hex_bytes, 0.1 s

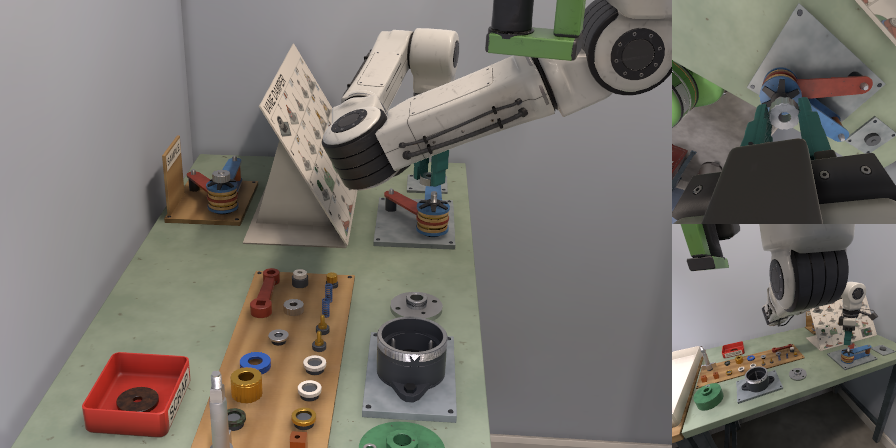R 167 617 1477, 0 100 0, -65 0 76, 32. Base. Camera 1603, 0 44 90, 100 0 0

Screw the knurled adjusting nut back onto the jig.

7E77E883B7FA8077DBFFF800800800
